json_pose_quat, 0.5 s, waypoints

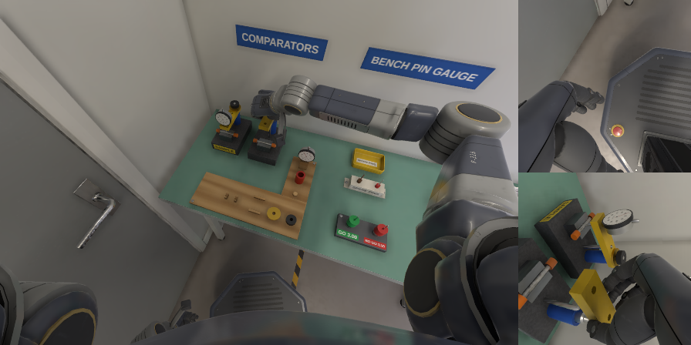R 624 -76 1019, 51 -30 -81, 40 91 -9, 28, tips 16 24 124, 21 68 126, 4 67 125, -12 63 121, -28 63 109. L 37 211 596, -38 -56 -74, -59 -47 66, 96, tips 15 12 123, 21 -106 124, 4 -106 125, -13 -107 122, -28 -104 102. Base. Head -4 58. Camera 101 -5 1512, 53 -4 -85, -7 -100 0
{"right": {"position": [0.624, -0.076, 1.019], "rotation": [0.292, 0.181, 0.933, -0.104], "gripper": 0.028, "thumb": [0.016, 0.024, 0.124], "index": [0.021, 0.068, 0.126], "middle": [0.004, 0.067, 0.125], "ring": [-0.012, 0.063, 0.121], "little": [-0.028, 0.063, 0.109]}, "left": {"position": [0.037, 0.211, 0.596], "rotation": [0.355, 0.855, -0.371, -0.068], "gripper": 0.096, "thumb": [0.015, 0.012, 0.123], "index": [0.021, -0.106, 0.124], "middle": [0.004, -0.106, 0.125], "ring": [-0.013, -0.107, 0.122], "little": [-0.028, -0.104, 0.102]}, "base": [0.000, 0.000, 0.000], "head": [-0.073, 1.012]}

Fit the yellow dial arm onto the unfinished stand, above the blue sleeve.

{"right": {"position": [0.629, -0.078, 1.006], "rotation": [0.294, 0.181, 0.933, -0.104], "gripper": 0.013, "thumb": [0.017, 0.051, 0.115], "index": [0.020, 0.050, 0.121], "middle": [0.005, 0.060, 0.122], "ring": [-0.012, 0.058, 0.120]}, "head": [-0.073, 1.011]}
